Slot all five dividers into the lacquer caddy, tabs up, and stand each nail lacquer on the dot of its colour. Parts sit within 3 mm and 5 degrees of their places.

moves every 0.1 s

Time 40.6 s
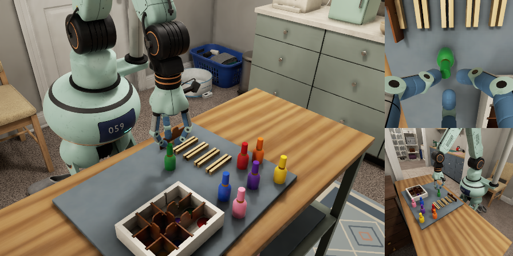C533 R491617421500600499532499405022t500481647i516510647m484510647e454490467

R504506558501471500500
R504514559501471500500
R504518548501477501500
R503518532501484500500
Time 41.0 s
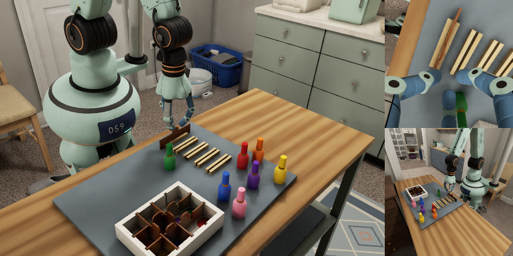C533 R493622446500600499568499426022t500481647i516510647m484510647e454487475

R502512518501491500500
R500505507501497500500
R500501501
hold
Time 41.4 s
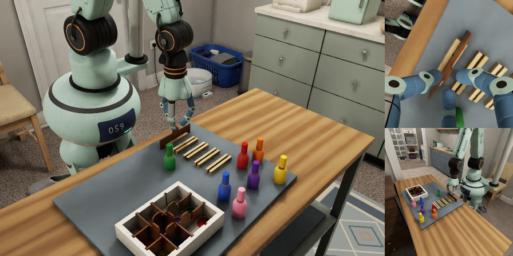C533 R493625450500600500573500432022t500481647i516510647m484510647e456488475

hold
R500503500
R501507500t500501500i499499500m501499500
R501509499t500505500i496497500m504497500
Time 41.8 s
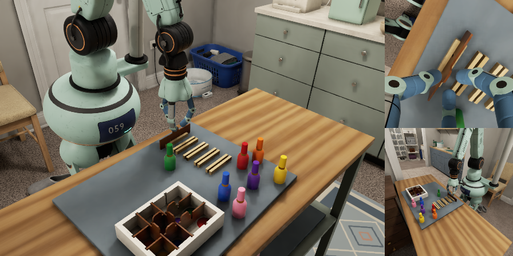C533 R494627450500600500573500432022t500481647i516509647m484510647e458488474

R500509499
R500508500t500505500i496498500m505497500
R500506500t500505500i495498500m505497500
Rt500505500i495498500m505497500
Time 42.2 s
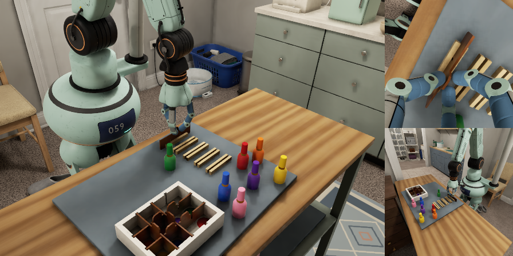C533 R494630450500600500573500432010t500487647i512507647m489506647e460490472

Rt500505500i495497500m505497500
Rt500500499i495497500m501500500
Rt500500499i495496499m500500499
Rt500503498i498498498m504497498
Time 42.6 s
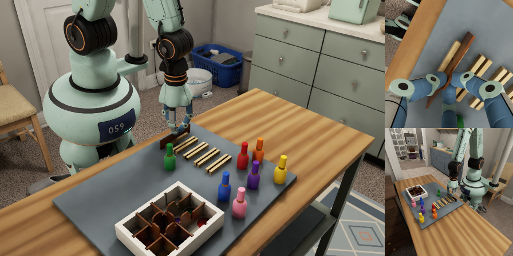C533 R494630450500600500573500432005t500489647i508505648m491506648e460490471

Rt500518491i484490487m520488487
Rt500528482i472483474m532481473
Rt500533476i465479464m536478463
Ri466479465m534479465
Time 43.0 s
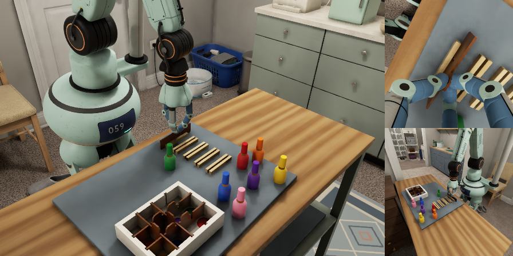C533 R494630450500600500573500432000t500492646i505504645m495504646e460490471

R500495500t500531477i466479464m534479463
R500486500t500530478m534479464
R500472498500499500500
R501458494500497500500
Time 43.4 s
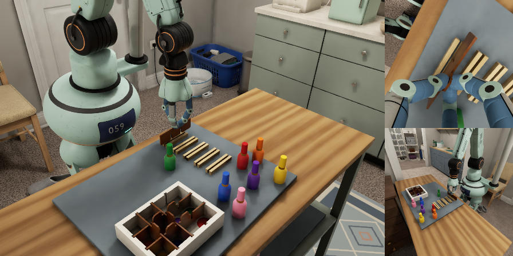C533 R494624450500600500574500432000t500492646i505504645m495504645e455487475

R502453482500489500500
R504456466500480500500
R506467454501473500500
R506483448501469500500
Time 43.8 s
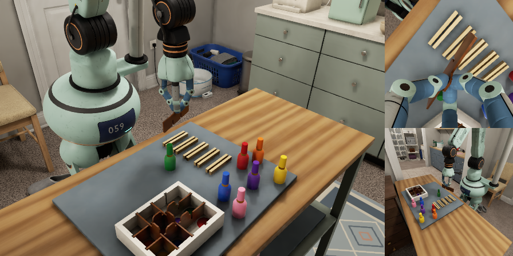C533 R495606437501600501589499455000t500492646i505504645m495504645e447484479

R507494444500468500500
R507499444500468500500
R507501445500467500500
R506501446499467500500
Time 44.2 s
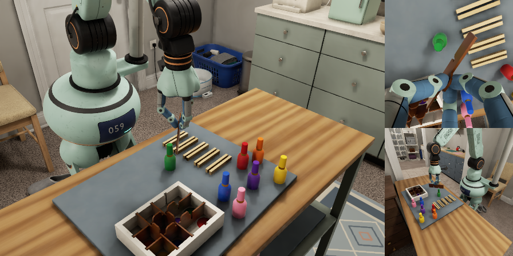C533 R498604412501600503600499502000t500492646i505504645m495504645e454490466

R506504445499467500500
R507510446500468500500
R508520446500468500500
R507530446500468499500
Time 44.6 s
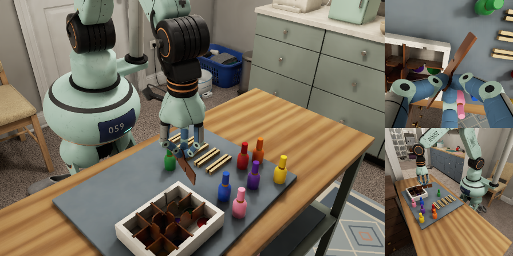C533 R501608388500600504587498550000t500492646i505504645m495504645e461501449

R505529457500474499500
R504522470499482500500
R503512485499490500500
hold
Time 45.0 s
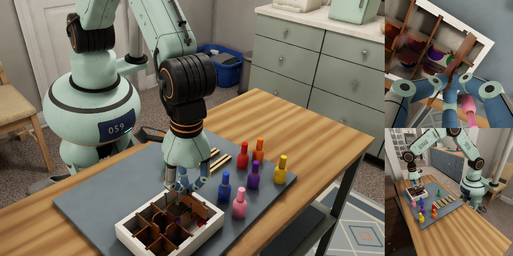C533 R502618374499600505569497572000t500492646i505504645m495504645e465512438

R500502500
hold
hold
hold
hold
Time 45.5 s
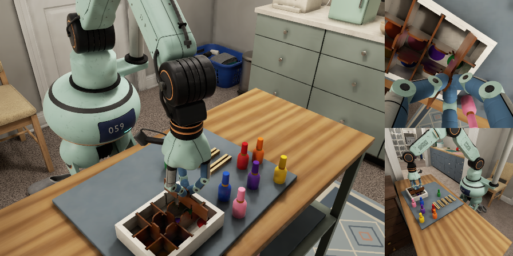C533 R502618374500600504569497573000t500492646i505504645m495504645e465512437

R500502500499501500500
R500505500499501501500
R500506500
R500506500
